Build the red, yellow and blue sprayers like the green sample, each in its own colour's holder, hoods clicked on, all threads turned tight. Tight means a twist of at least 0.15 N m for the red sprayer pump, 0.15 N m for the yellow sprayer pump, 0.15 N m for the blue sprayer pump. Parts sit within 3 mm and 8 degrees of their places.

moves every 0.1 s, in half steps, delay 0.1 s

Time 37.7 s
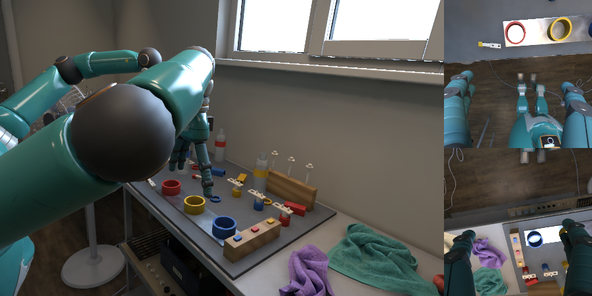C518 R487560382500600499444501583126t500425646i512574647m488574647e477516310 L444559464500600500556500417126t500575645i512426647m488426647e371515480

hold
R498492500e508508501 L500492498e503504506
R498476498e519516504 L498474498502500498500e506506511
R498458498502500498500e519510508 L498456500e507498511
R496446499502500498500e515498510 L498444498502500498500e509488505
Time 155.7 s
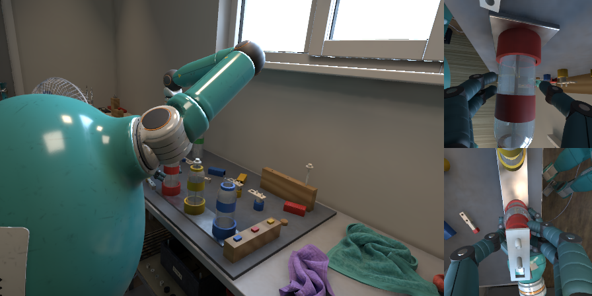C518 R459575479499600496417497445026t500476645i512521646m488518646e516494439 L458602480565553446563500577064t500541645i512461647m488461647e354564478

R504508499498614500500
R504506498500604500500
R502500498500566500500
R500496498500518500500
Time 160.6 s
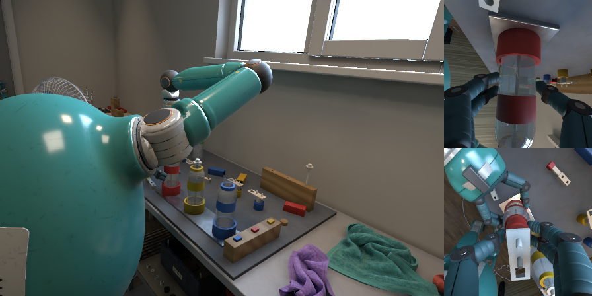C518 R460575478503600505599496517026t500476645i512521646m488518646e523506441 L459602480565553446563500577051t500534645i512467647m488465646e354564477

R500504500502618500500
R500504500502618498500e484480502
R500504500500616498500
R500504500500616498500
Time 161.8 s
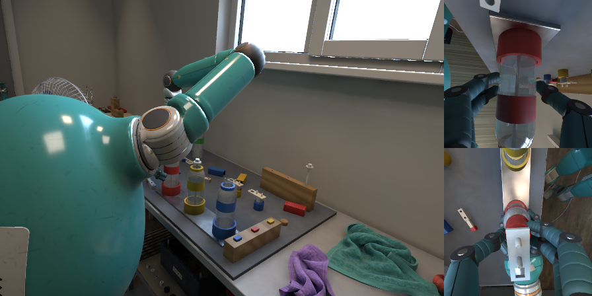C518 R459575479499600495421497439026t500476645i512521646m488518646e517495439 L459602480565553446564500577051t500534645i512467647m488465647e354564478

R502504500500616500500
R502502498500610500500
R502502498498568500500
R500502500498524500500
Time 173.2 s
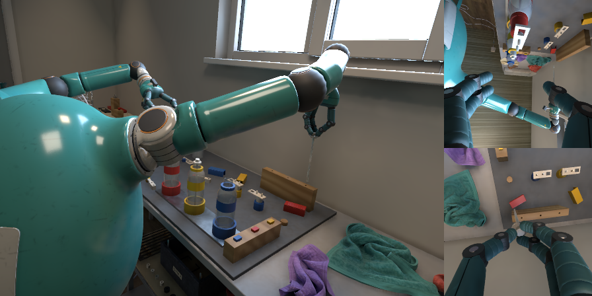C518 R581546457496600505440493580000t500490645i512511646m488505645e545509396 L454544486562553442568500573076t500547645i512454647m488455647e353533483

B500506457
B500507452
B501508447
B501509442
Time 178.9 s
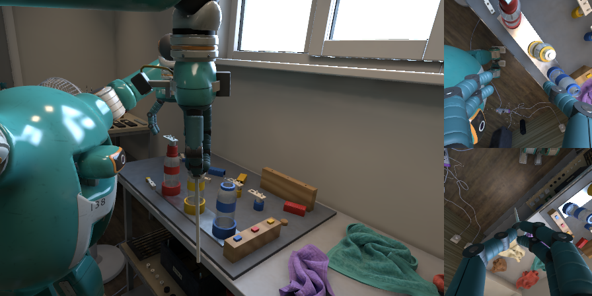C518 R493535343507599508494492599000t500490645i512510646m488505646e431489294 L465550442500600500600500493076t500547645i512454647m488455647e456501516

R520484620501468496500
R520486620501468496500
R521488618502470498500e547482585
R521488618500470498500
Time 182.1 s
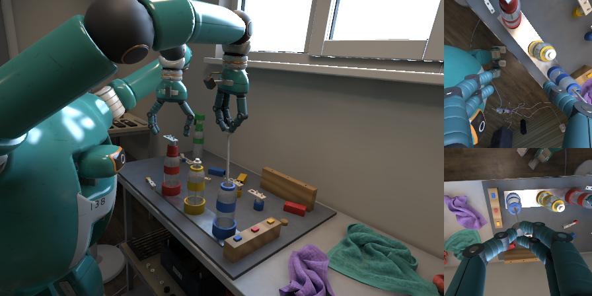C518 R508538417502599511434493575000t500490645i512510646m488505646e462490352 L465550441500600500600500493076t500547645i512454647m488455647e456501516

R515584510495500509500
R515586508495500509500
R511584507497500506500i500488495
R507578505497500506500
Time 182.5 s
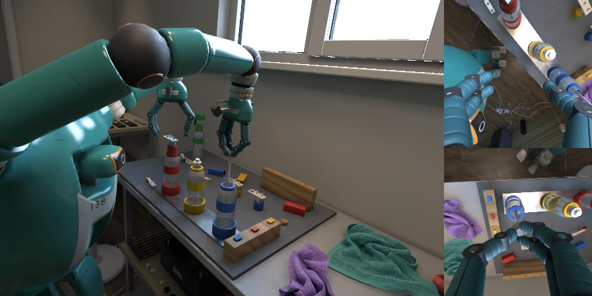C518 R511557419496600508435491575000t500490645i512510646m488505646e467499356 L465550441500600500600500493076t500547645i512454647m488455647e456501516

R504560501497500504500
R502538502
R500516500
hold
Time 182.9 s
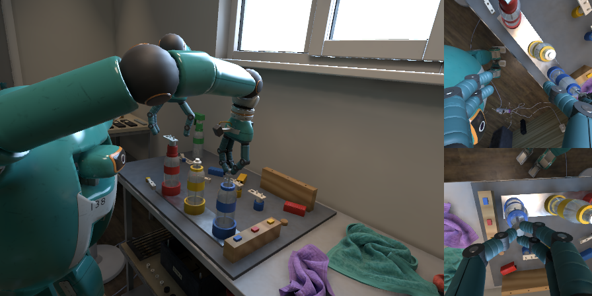C518 R512568420493600506435491575000t500490645i512510646m488505646e470505358 L465550441500600500600500493076t500547645i512454647m488455647e456501516

hold
R500500500
hold
R498504500
R498508498500500502500e498496502
R498510498e500498502
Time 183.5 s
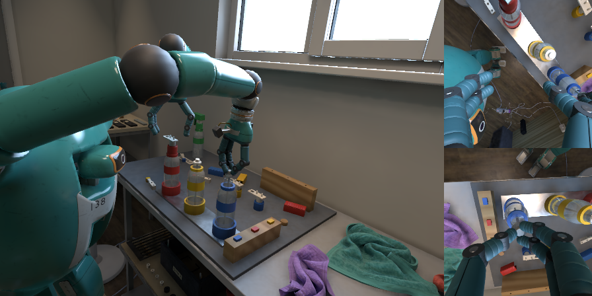C518 R512569420493600506435491575000t500490645i512510646m488505646e471506357 L465550441500600500600500493076t500547645i512454647m488455647e456501516

R500510500
R500510500
R500510500
R500512500
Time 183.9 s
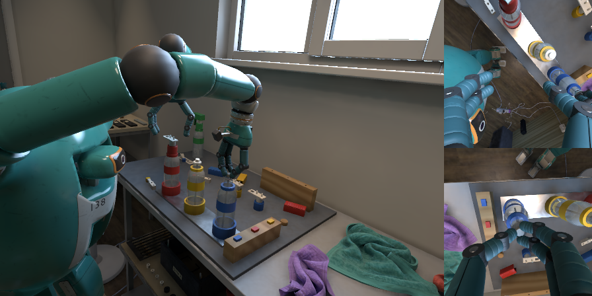C518 R512571420492600506435490575000t500490645i512510646m488505646e471506357 L465550441500600500600500493076t500547645i512454647m488455647e456501516

R500508500
hold
hold
Rt500506498i500492497m500499500 L515506504500496500500t500494500i500506500m500506500
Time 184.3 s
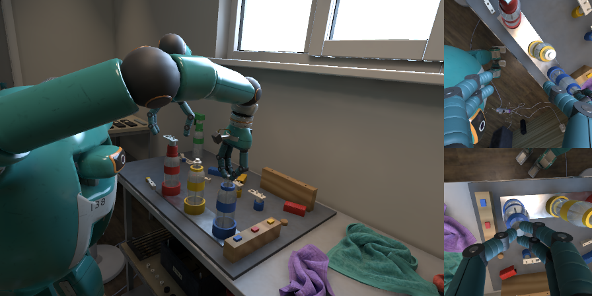C518 R512573420492600506435490575000t500490645i512510646m488505646e471506357 L465550441500600500600500493076t500547645i512454647m488455647e456501516

Rt500501499i500498499m500499500 L536514510500490500500t500488500i500512500m500512500
Rt500499500i500501500m500501500 L565526516500482502500t500488500i500512500m500512500e507516505
Rt500498500i500502500m500503500 L590536523500474502500t500497500i500502500m500502500e510520503
Rt500497500i500503500m500505500 L604540525500470500500t500496500i500503500m500503500
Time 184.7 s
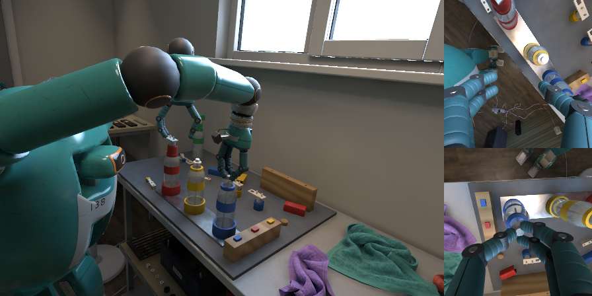C518 R511573420492600506435490575002t500489645i512511646m488505646e471506357 L472553443499600500600501501058t500538645i512463647m488464647e457503516

R500498500t500494500i500505500m500509500 L608542526500470498500t500497500i500504500m500504500
R500490500t500490500i500509500m500515501 L611546528500470498500t500495500
R500480500t500493500i500510500m500516501 L608550526500470500500t500499500i500501500m500501500
R500472500i500504500m500509501 L604556525500470500500t500494499i500504499m500504499
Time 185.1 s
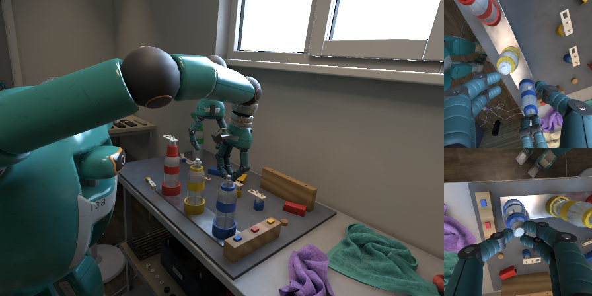C518 R512572420492600506435491575014t500483645i512517646m488513645e471506357 L496563449499600499597501523050t500534645i512467647m488467647e461510516

R500470500m500502500 L600566523500472498500t500498500i500502500m500502500
R500474500i500498500 L596572522500474498500t500495499i500505499m500505499e531532476
R500482500m500498500 L594572522500474498500t500501500i500501500m500500501
L596574522500474498500m500499500
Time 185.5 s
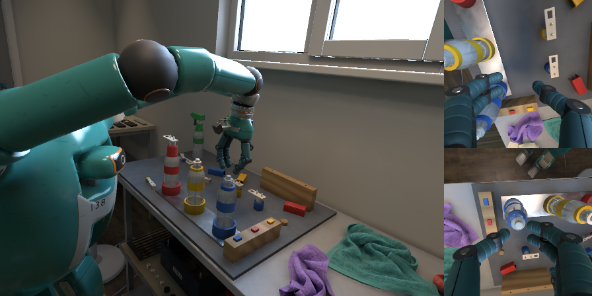C518 R512566420492600506435491575024t500479645i512521646m488521646e470504358 L518577455498600499590502544044t500530645i512470646m488470646e469517511

L593576520500474500500
L583572518500476500500
L569564515500482498500i500499500
L543546509500488498500
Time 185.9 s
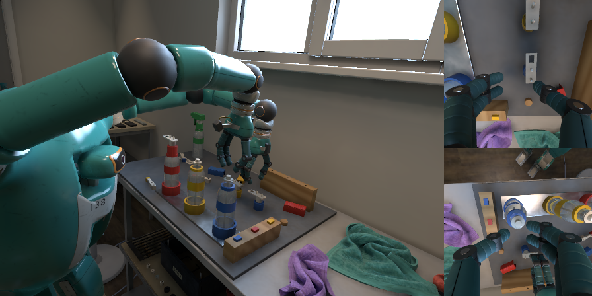C518 R512565420492600506435490575023t500479645i512520646m488520646e470503358 L538593460497600499580503560045t500531645i512470646m488469647e477527502

L521528503
L508514499500498498500
hold
hold
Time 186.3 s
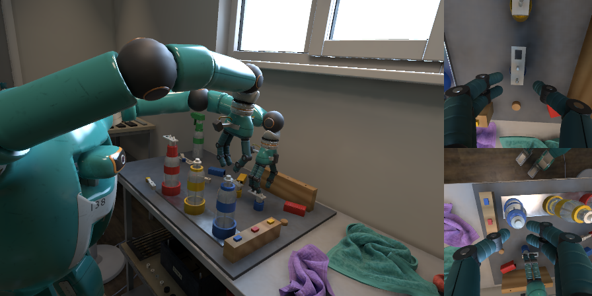C518 R512565420492600506435491575023t500479645i512520646m488520646e470503358 L544601461498600499576502565045t500531645i512470646m488469647e480532498

hold
hold
L498506502t500497500i500503500m500503500
L497516504t500495499i500504499m500505499
L495536505t500498500i500502500m500503500
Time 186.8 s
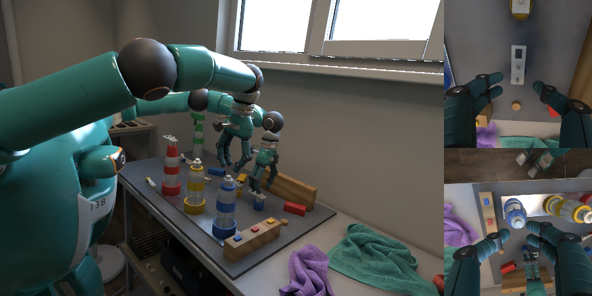C518 R512565420492600506435490575023t500479645i512520646m488520646e470503358 L544601461498600499576502565044t500531645i512470646m488469647e479532499

L497552504t500492499i500506499m500506499
L498558502t500501501i500499501m500500501
L500554500i500499501
L500538500i500498501
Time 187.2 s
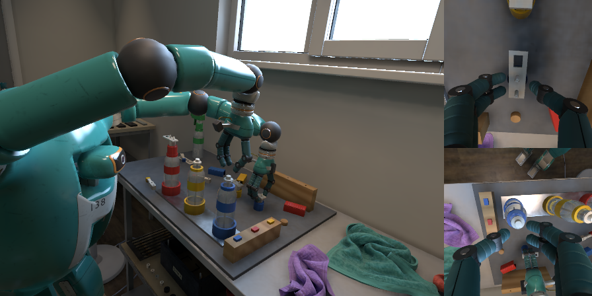C518 R512565420492600506435490575023t500479645i512520646m488520646e470504358 L543611462498600499576502565034t500525645i512474646m488475646e480537499

L500522500t500496500i500504500m500504500
L500508500i500505500m500506500
Lt500495500i500505500
Lt500501500i500505500m500501500
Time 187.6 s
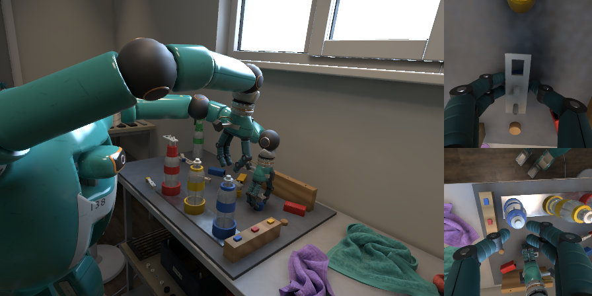C518 R512565420492600506435490575023t500479645i512520646m488520646e470503358 L543617462498600499576502565033t500525645i512475647m488476647e480540499

Lt500495499i500504499m500504499
Lt500484495i500510497m500512496
Lt500474490i500517494m500519493
Lt500473488i500519493m500521492
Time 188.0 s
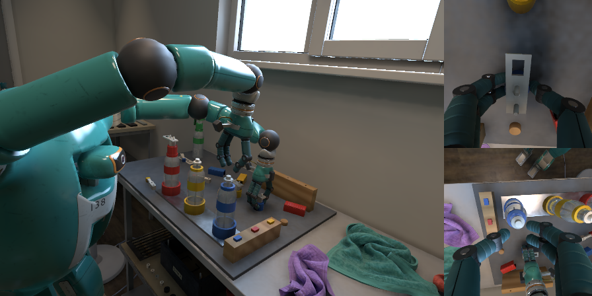C518 R512565420492600506435490575023t500479645i512520646m488520646e470504358 L543617462498600499576502565029t500524645i512478647m488477647e480540499

Li500521492m500522492
hold
hold
R495500493507496491500t500490500i500509500m500509500 L500488500t500479492i500517494m500519494
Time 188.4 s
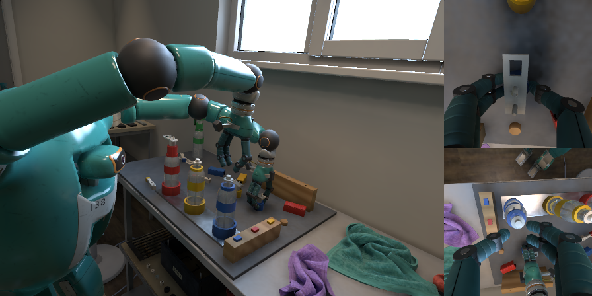C518 R512565420492600506435490575023t500479645i512520646m488520646e470504358 L543617462498600499576502565028t500522645i512478646m488477647e480540499

R490502483518494482500t500482500i500517500m500518500 L500474498500498500500t500482493i500514495m500516495
R484504472529492472500t500475500i500524500m500525500 L495458493500494500500t500485495i500512496m500514496
R482508466534488467500t500480500i500521500m500521500 L490448487502492502500t500486496i500511497m500513497
R479512464538486465500 L488444481502490502500t500488496i500510497m500512497
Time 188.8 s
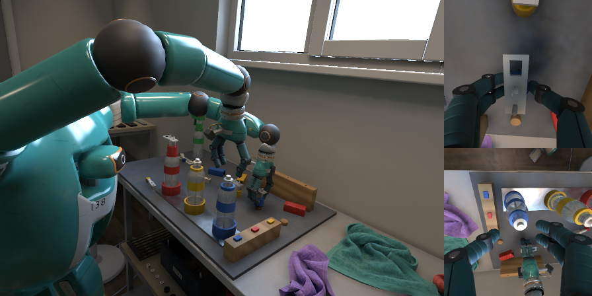C518 R510566416508597521430490570061t500460645i512538647m488539647e468499344 L542610461498600499574502567029t500523645i512478646m488477647e480537499

R477528463540486463500 L480438468502482504500t500488496
R477544461541486458500 L470432455503472508500t500488496i500509497m500511496
R478550467540486463500e466516412 L468434452503470508500t500489497i500508498m500510497e501458480
R479548477531488474500e480524440 L473448459503474506500
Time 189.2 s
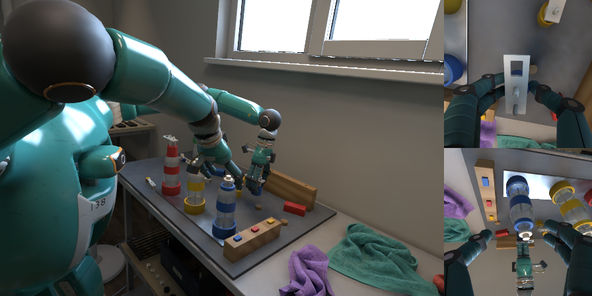C518 R506572408531581550420493560078t500452645i512548647m488547646e460499317 L537596454495600500563503578029t500523645i512478646m488477647e479530498

R484550484523488479500e497556444 L476456467503478506500
R488552485520490481500e505596433 L478460469501478508500
R492552487521492479500 L475450459501474506500t500489497
R499556490521494477500 L465430444503466508500
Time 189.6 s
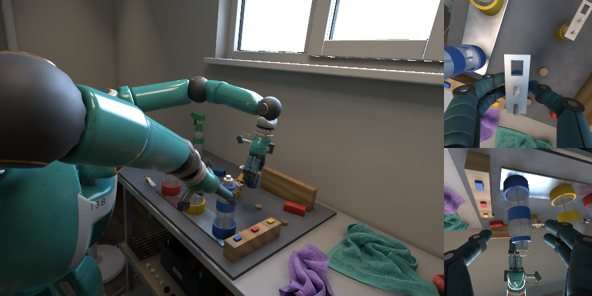C518 R502583405538565566415496553079t500452645i512548647m488547646e458512303 L531586446490599500547504588029t500524646i512478647m488477647e480523494

R502552498518494480500 L453414433505458509500m500509498
R505536505511496489500 L448418428506454511500i500507498
R506516511 L450434428504452512500
L453458429504454512500
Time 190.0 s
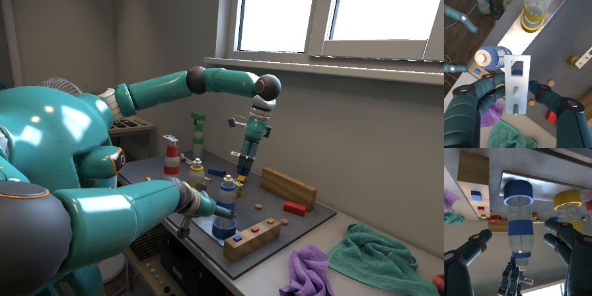C518 R502592405542553574413500549079t500452645i512548647m488547646e458536294 L521568430483599499517503599029t500524646i512478647m488477647e480515487

R502502502 L460484443503462510500
L475502463503476506500
R500500500 L490508483501488504500
hold
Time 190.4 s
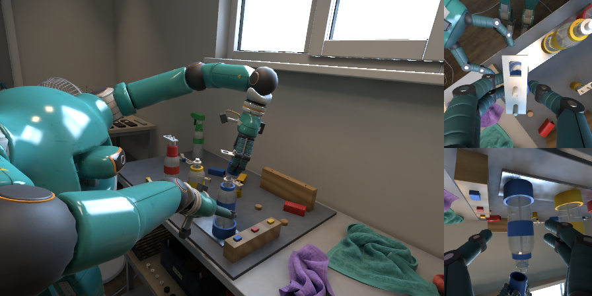C518 R503592405542553574413500549079t500452645i512548647m488547646e459537295 L514565420478598497493501600029t500523646i512478646m488477647e480511481

L500502502
hold
hold
L500502500t500484494i500511497m500515495
L498506500t500474488i500519493m500523491
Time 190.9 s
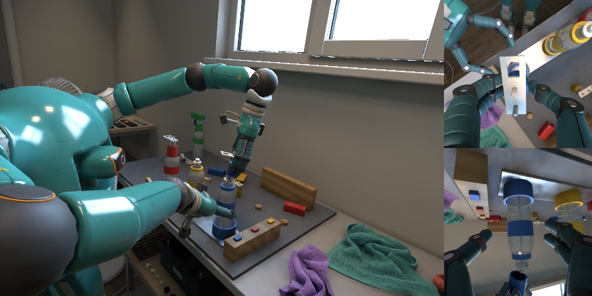C518 R502592405542553574413500549079t500452645i512548647m488547646e459537295 L513566420477597497492502600029t500523646i512478646m488477647e480512481

L496510502498500498500t500469485i500523491m500527489
L494510503m500527489
L494508503t500470485i500523491m500528489
L494510501
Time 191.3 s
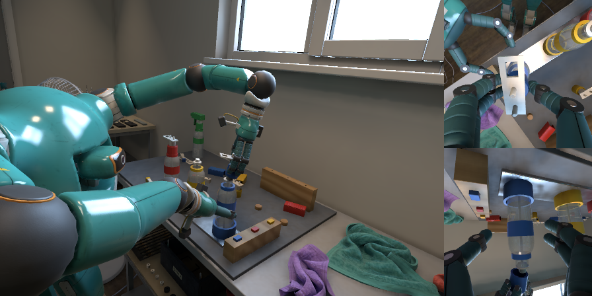C518 R503592405542553574413500549079t500452645i512548647m488547646e459537295 L513568420478597496492503600027t500522645i512479646m488477647e480512483

L496512502
L498510502
L498508500
L496504499
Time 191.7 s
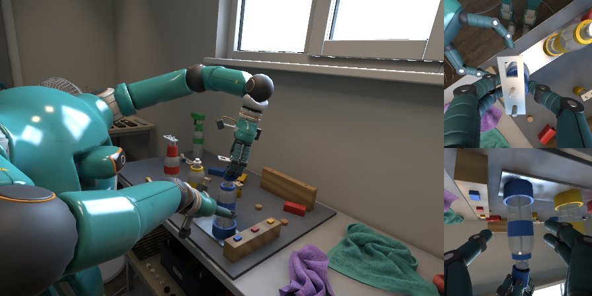C518 R503592405542553574413500549079t500452645i512548647m488547646e459537295 L512570420478597496492503600027t500522645i512479646m488477647e480513484

L494502499499500494500
L492502499500500484500
L492504501501500478500
L492506499503500473500e484476518
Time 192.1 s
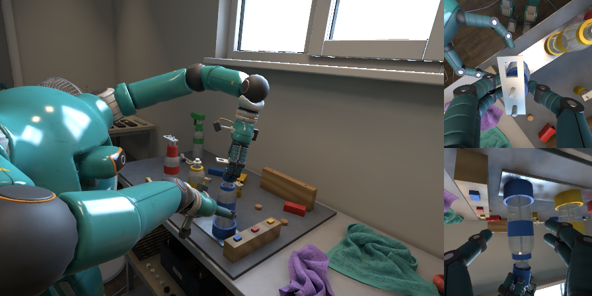C518 R503592405542553574413500549079t500452645i512548647m488547646e459537295 L511571420481598495492503600027t500522645i512479646m488477647e479512486

L494508499501500478500e486478514
L496510501500500488500e493492509
L500512500501500494500
L500512500
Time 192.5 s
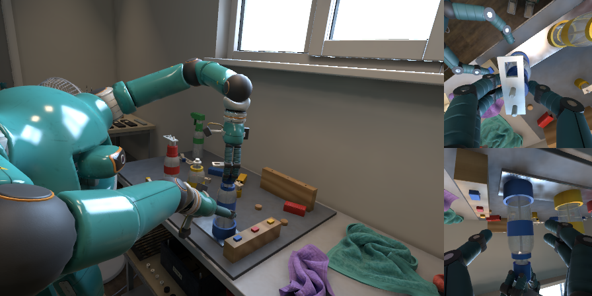C518 R502592405542553574413500549079t500452645i512548647m488547646e459537295 L510572420499600497492503600027t500522645i512479646m488477647e476508489

L500510500500500498500
L500500500500500500500
hold
hold
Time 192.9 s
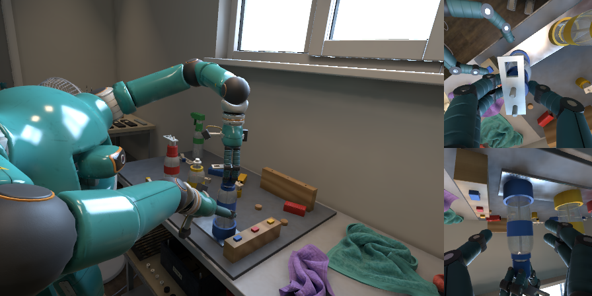C518 R502592405542553574413500549079t500452645i512548647m488547646e459537295 L510574420501600497492503600027t500522645i512479646m488477647e476509489

R500500500
hold
hold
L500500500500508500500
R502502502 L500504502500546502500
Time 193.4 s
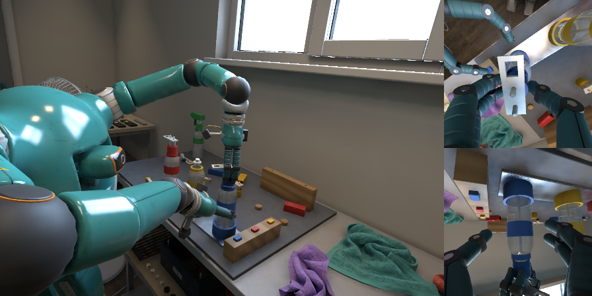C518 R502593405542553574413500549079t500452645i512548647m488547646e459537295 L510574420500600497493503600027t500522645i512479646m488477647e476509489

R503504506 L500508502502588502500
R504508512e507522505 L502508500502606502500
R506512515e509530509 L502506500500610502500
R510516517e512530513 L502506500500612502500
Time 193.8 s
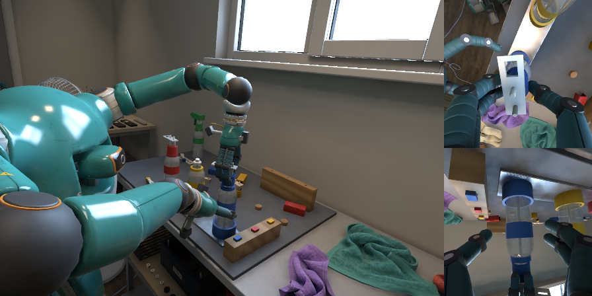C518 R503593407542553574413500549079t500452645i512548647m488547646e460539295 L510574420499600497545503589027t500522645i512479646m488477647e478512489

R511512521e512528515 L500506500500612500500
R511516523e512534517 L500506500500612500500
R513514523e510538517 L500506498502612502500
R513516523e508538517 L500506498502612502500
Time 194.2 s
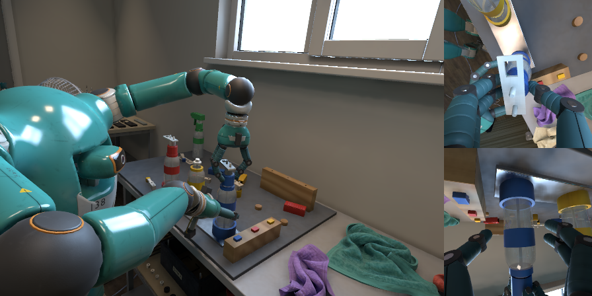C518 R505597412542553574413500549079t500452645i512548647m488547646e462546299 L510574420497600499599503515027t500522645i512479646m488477647e479516489

R513516523t500506500i500496500m500496500 L500506498500614502500
R513516523i500495500m500495500 L498506500500612502500
R511516521m500495500 L498506500500612500500
R508510513t500503500i500495500m500495500 L498506500500612500500
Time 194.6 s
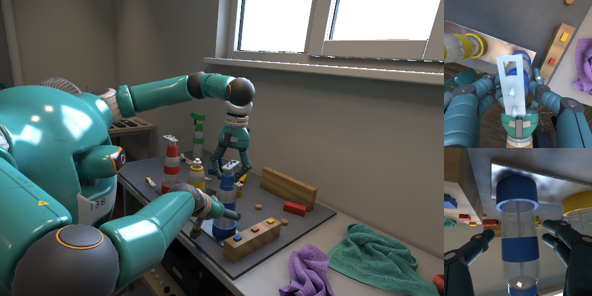C518 R508600416542553574413500549072t500455645i512545647m488545646e465553303 L510574420497600502583504445027t500522645i512479646m488477647e481519487

R505504507t500503500i500498500m500498500 L498506500500612502500
R502502504t500506500i500495500m500495500 L498506500500612502500e502508500
Rt500502500i500498500m500498500 L498506500500612502500t500471486m500528488
Rt500499500m500499500 L498506502500612502500
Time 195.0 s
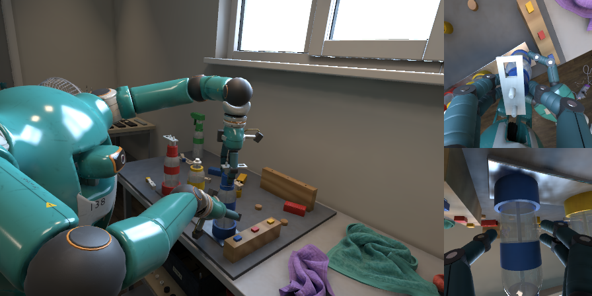C518 R509602418542553574413500549062t500461645i512540647m488540646e466554305 L510574420499600503504503400027t500521645i512479646m488477647e482521487

L498506502500612502500
L500506502500612500500
L500506502500614500500
L498506502500612502500
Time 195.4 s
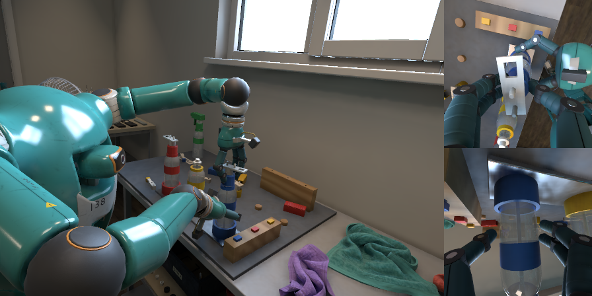C518 R509602418542553574413500549063t500459645i512540647m488540646e466554305 L510574420502600502427503431027t500522645i512479646m488477647e482524488

L498506502502610502500e499508508
L500506502502612502500
L501506504500614502500
L501506504500612502500
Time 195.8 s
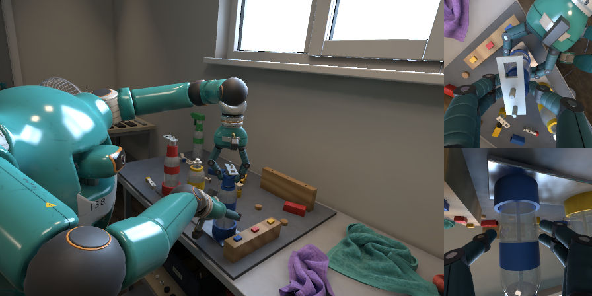C518 R509602418542553574413500549063t500459645i512540647m488540646e466554305 L510574420503600501400503497027t500522645i512479646m488477647e482526489

L501506504500612502500
L500506502500612502500
L502506502500604502500
L502500502502566502500
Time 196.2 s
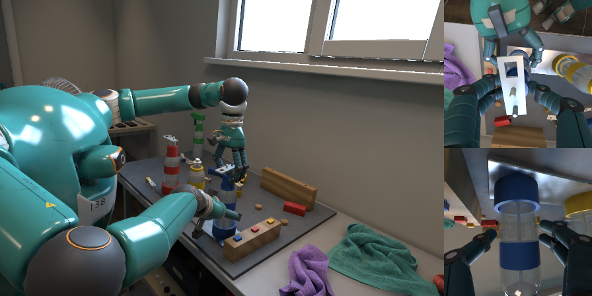C518 R509602418542553574413500549063t500459645i512540647m488540646e466554305 L510574420502600498432503573027t500522645i512479646m488478647e482529491

L500496502502516502500
L500496500500454500500e498486500
L500496500500406498500
L498498498502386500500
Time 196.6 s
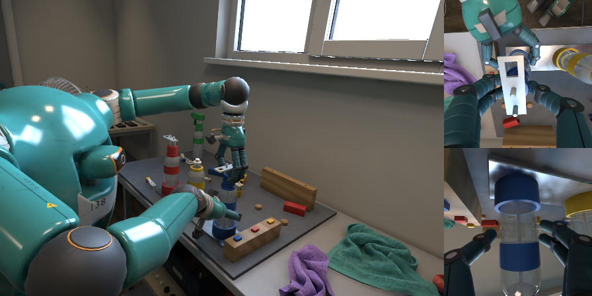C518 R509602418542553574413500549063t500459645i512540647m488540646e466554305 L510574420502600498434503575027t500522645i512479646m488477647e482529491

L500500498500382500500
L500500498500384498500
L500500500500384500500
L500500498500382500500
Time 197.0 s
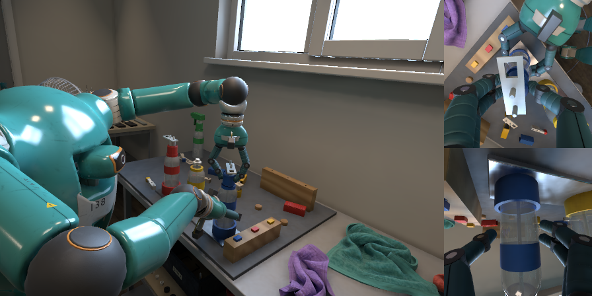C518 R509602418542553574413500549063t500459645i512540647m488540646e466554305 L510574420503600501400503497027t500522645i512479646m488477647e482526490

L500500498500382500500e499482492
L500500500500382498500
L502498500500384498500
L502498500500384500500
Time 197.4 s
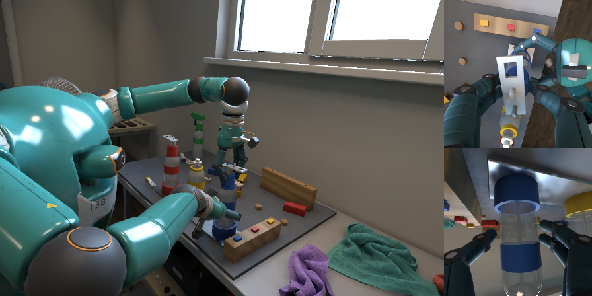C518 R509602418542553574413500549063t500459645i512540647m488540646e466554305 L510574420502600503440503420027t500522645i512479646m488477647e482523488

L502500500500384500500
L500502500500382498500
L500500500502382498500
L502498502502382500500e496482499
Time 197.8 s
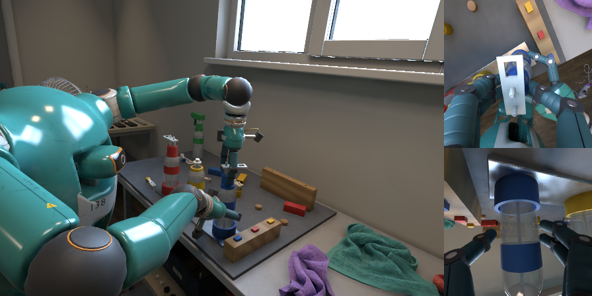C518 R509602418542553574413500549063t500459645i512540647m488540646e466554305 L510574420499600503512503401027t500522645i512479646m488477647e482521487

L502500502500384500500
L500500502500384498500
L498500500500382498500
L500500500500382500500
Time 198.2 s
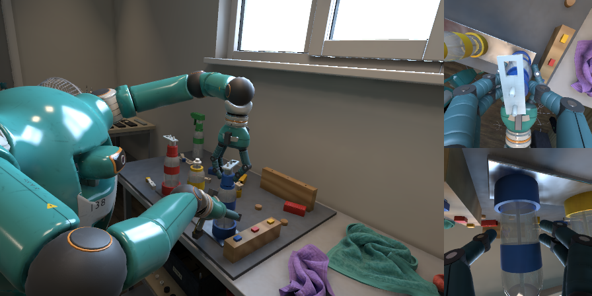C518 R509602418542553574413500549063t500459645i512540647m488540646e466555305 L510574420497600502584503447027t500522645i512479646m488477647e481518487

L500500502500382500500
L500500502500382500500e491480505
L500500502500382500500
L498498500500382498500
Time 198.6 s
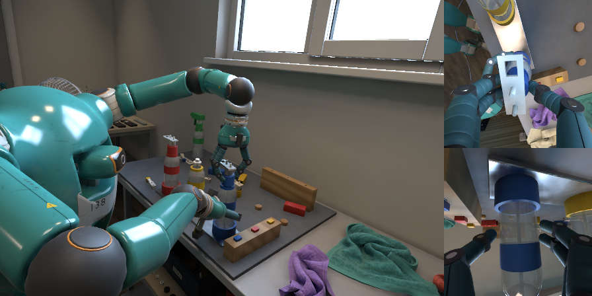C518 R509602418542553574413500549063t500459645i512540647m488540646e466554305 L510574420497600499590503543027t500522645i512479646m488477647e479515489

L498502500502384500500
L498500500500384500500
Rt500504500i500496500m500496500 L500500500500390498500
Rt500505500i500495500m500495500 L498502502500432500500
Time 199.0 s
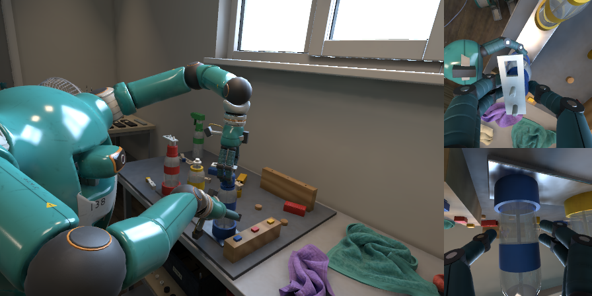C518 R509602418542553574413500549063t500459645i512540647m488540646e466554305 L510574420499600497524503597027t500522645i512479646m488477647e478511489

Ri500495500m500495500 L498506500500476500500
Rt500505500i500495500m500495500 L500506500
Rt500505500i500495500m500501500
Rt500501500i500499500m500501500
Rt500503500i500497500m500497500
